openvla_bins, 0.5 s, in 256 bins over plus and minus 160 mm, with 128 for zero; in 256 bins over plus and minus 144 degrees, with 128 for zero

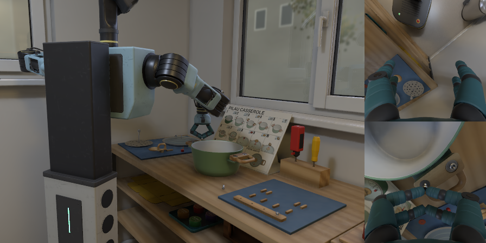R 99 90 1504, -2 99 16, -100 -2 1, 1, tips 19 -8 110, 19 9 109, -19 7 108, -19 -7 108. L -391 -86 1454, -1 99 16, -99 -3 12, 112, tips 19 66 131, 19 -66 131, -19 -66 131, -19 66 131. Base. Camera 446, 1 -99 -16

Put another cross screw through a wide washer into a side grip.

128 128 127 128 128 128 0 128 128 128 128 128 128 128 128 128 128 128 128 128 128 128 128 128 128 255 128 128 128 128 128 128 128 128 128 128 128 128 128 128 128
